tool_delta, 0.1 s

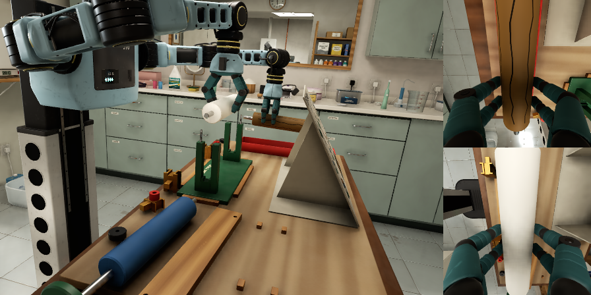R 15 115 798, 0 100 0, 96 0 -28, 42, tips 19 -28 130, 19 30 131, -19 30 131, -19 -28 131. L 193 200 1107, -2 100 0, -27 0 -96, 42, tips 18 29 130, 19 -30 131, -19 -30 131, -19 29 131. Base. Camera 340, 2 28 96, 100 -6 0

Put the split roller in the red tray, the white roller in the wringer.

R510498508500501500485t500529488i500455477m500454477r500543478 L515501522500502500485t500471489i500544477m500545477r500457478
